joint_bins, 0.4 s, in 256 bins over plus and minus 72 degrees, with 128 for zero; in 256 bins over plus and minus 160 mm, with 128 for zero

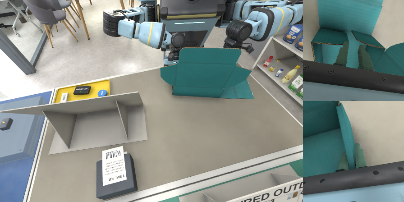R joints 140 28 -109 124 -115 80 -74, 500 -99 29, 53 -5 -85, -11 -99 -1, 10. L joints 142 36 -100 109 -84 79 -24, 513 130 82, 19 -8 -98, 98 -10 20, 23. Torso joints 324. Base. Camera 1064 -154 587, -61 -8 -78, -5 100 -7

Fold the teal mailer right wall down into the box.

130 129 131 128 132 129 126 34 130 127 130 125 132 132 126 147 128 128 128 128
